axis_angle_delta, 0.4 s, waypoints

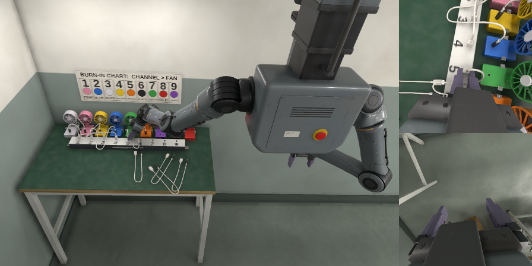R 219 -234 126, 0 0 -100, 0 -100 0, 94. L 500 667 70, 1 52 -86, 100 -3 0, 15. Base. Camera -762 420 1133, 77 -9 -63, -7 -100 7

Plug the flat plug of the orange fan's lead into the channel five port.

right position: 0.0 0.0 0.0
left position: 0.0 -0.1 -0.9; rotation: 0.12 -0.06 -0.99 0.2; gripper: 0.0
base: 0.0 0.0 0.0
